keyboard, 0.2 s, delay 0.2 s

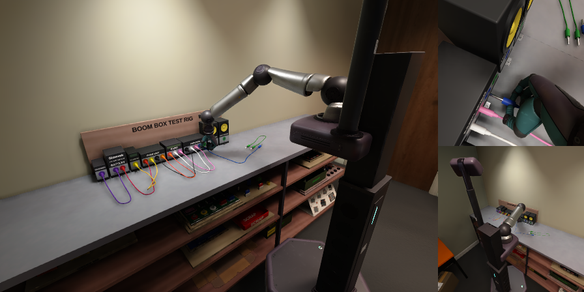R -107 486 1127, -54 84 -1, 71 47 52, 2, tips 19 35 106, 18 57 108, 7 46 62, -10 44 55, -23 42 50. Base. Camera 515, -1 38 92, 100 3 0

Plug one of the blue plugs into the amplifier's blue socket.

> a4 w5 k1 x2
